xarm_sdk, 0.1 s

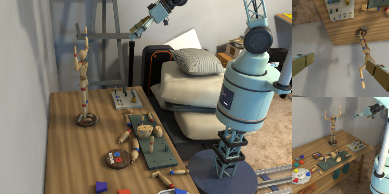R 648 -299 432, 74 -12 -66, 25 96 11, 176. Camera 1000 1130 889, -27 -82 -50, -96 28 7
arm.set_servo_cartesian([648.0, -299.4, 431.8, 170.4, 47.8, 158.0])
arm.set_gripper_position(850)

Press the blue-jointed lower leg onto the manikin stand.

arm.set_gripper_position(656)
